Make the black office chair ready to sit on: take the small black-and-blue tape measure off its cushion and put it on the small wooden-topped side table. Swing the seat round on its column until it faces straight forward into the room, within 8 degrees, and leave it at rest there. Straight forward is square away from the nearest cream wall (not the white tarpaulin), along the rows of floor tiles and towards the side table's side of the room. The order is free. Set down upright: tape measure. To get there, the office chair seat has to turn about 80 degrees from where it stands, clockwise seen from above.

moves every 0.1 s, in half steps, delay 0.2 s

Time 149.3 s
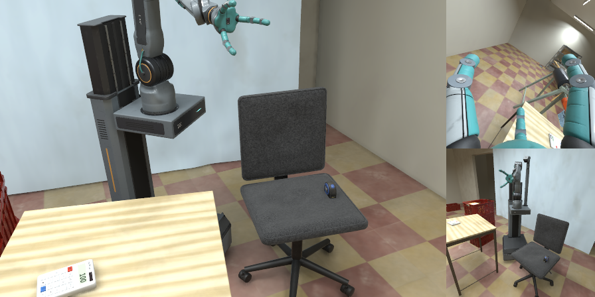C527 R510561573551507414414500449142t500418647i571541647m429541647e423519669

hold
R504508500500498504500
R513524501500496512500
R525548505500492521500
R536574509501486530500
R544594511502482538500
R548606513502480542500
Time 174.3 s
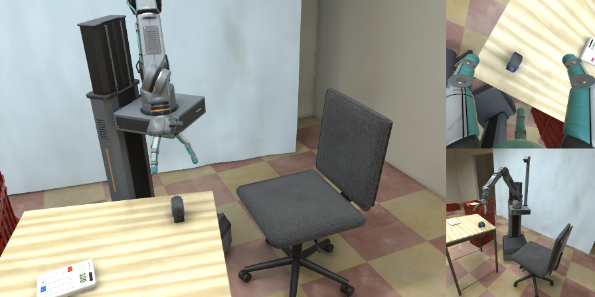C527 R447651530506594468402500481142t500418647i571541646m429541646e433541609

hold
hold
hold
hold
hold
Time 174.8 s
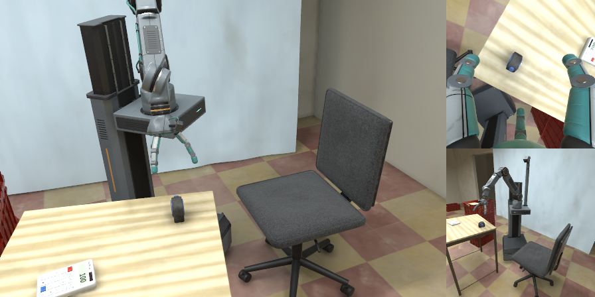C527 R447651530506595468402500481142t500418647i571541646m429541646e433541609

hold
hold
hold
hold
hold
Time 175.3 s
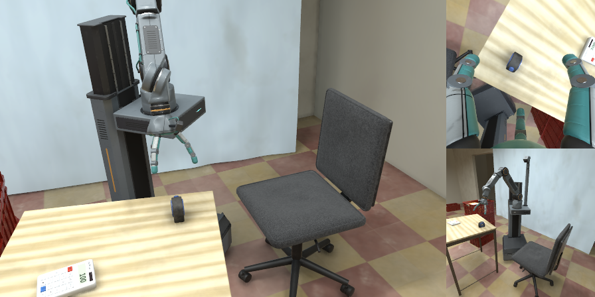C527 R447651530506594468402500481142t500418647i571541646m429541646e433541609

done
